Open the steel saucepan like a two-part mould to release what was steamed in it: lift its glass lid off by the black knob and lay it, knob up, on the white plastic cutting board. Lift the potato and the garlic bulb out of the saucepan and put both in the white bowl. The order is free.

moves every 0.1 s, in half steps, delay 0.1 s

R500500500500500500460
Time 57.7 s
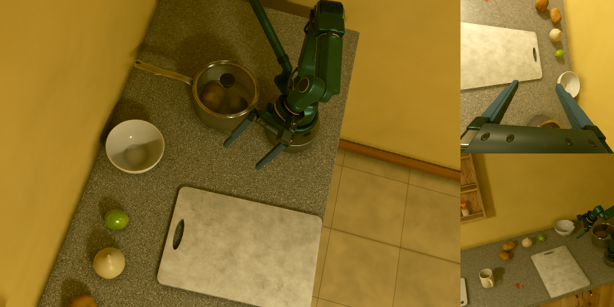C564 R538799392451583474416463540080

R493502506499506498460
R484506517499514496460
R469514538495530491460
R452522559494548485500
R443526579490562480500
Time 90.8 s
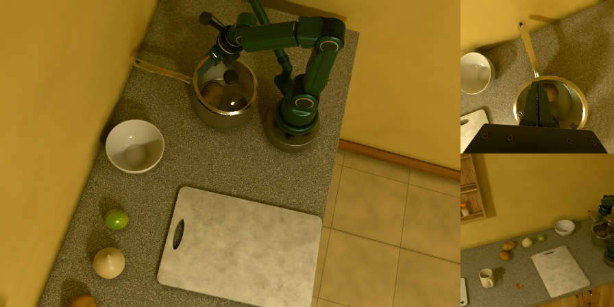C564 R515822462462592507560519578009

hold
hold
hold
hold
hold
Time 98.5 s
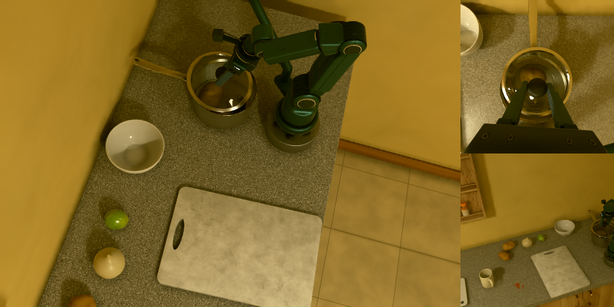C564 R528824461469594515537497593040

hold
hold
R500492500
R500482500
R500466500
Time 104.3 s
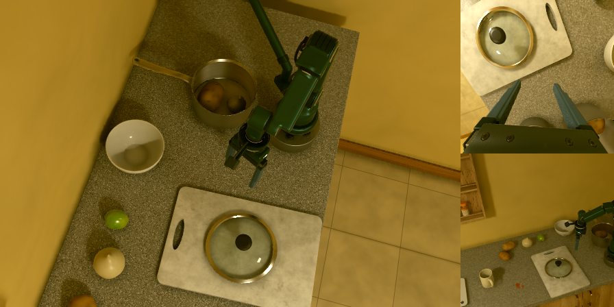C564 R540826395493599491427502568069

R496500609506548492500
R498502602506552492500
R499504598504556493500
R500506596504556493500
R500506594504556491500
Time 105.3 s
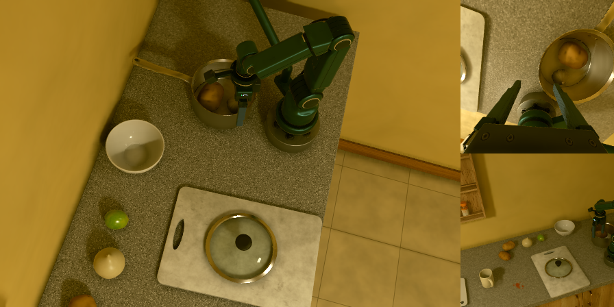C564 R540828441503600497504503600069

R499506585504550493500
R501504568503540495500
R501504548503528495500
R499502527503516497500
hold
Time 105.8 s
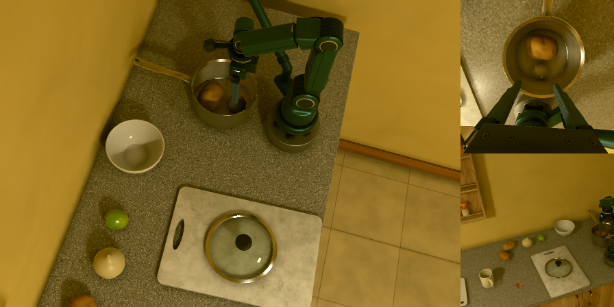C564 R541829454506600497531501595069

hold
hold
hold
R498512501501500504500
R499528502502500506500
R501554502503500510500
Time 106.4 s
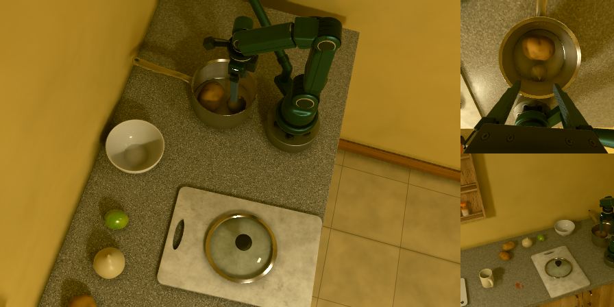C564 R540829455506600498533500594069

R501574502503500510500
R502582501502500508500
R502578501
R502564501
R500550500501500502500
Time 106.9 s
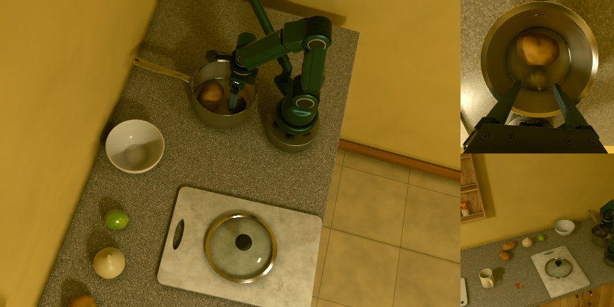C564 R541844456501600499533500594069

R500532500
R500520500
R500510500
hold
hold
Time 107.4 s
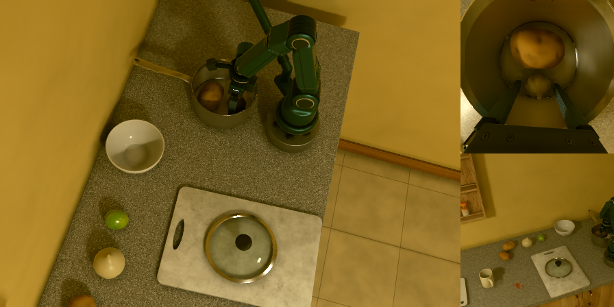C564 R541852456500600500533500594069

R500500500500500500497
hold
R500500500500500500497
hold
R500500500500500500497
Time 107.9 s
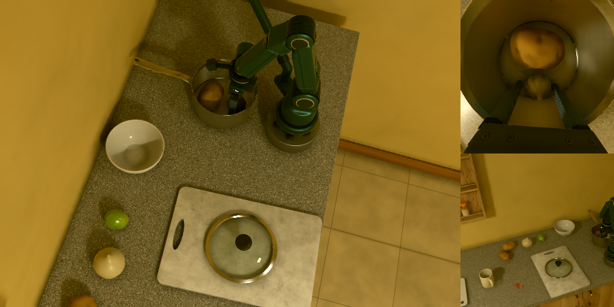C564 R541852456500600500533500594063

hold
R500500500500500500497
hold
R500500500500500500497
hold
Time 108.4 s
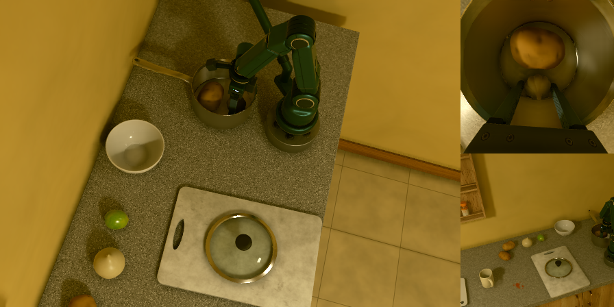C564 R541852456500600500533500594054

R500500500500500500497
hold
R500500500500500500497
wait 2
R498488501
R496472501
R492444502
R492418502
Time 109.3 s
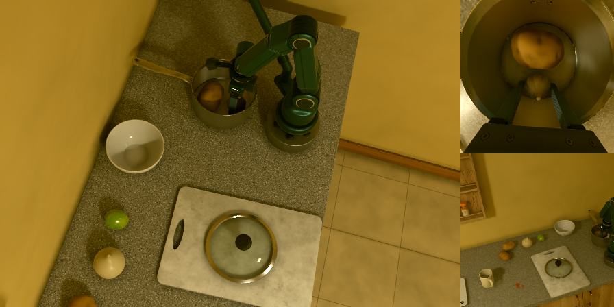C564 R540849456500600500533500594054

R490400503
R493396504
R495414504
R496438501
R498466501
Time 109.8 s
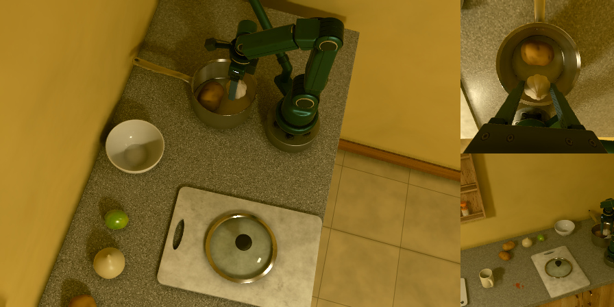C564 R539830457500600500533501594054

hold
hold
hold
R487500491498504501500
R471498479497508503500
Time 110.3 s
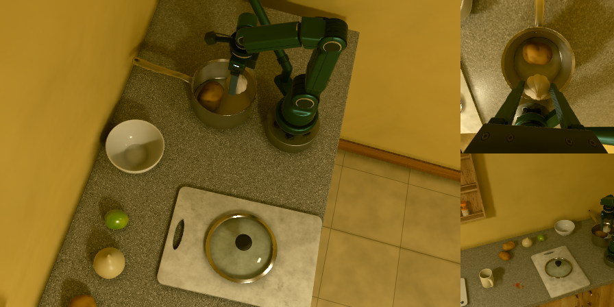C564 R538826457500600499533501594054

R445496462495516505500
R424494447493522510500
R406492433489528512500
R398490427487530514500
R393492424487532514500
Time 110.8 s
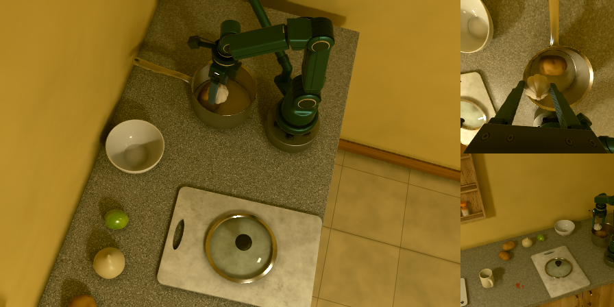C564 R523825446494600495547507588054

R393494424487534514500
R394500426487536512500
R396506428487540512500
R399516429487546512500
R402520432484550511500
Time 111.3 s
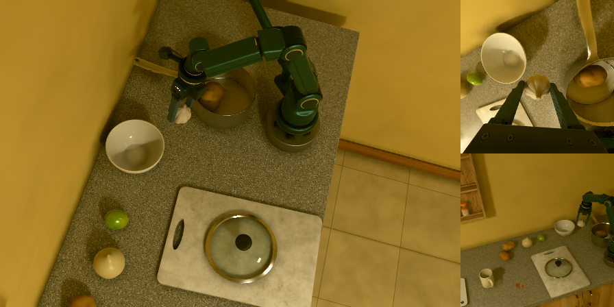C564 R500825430483598489568519571054

R400524435484552511500
R402524434484552511500
R405524438486552510500
R413522442486548508500
R431518455490538507500
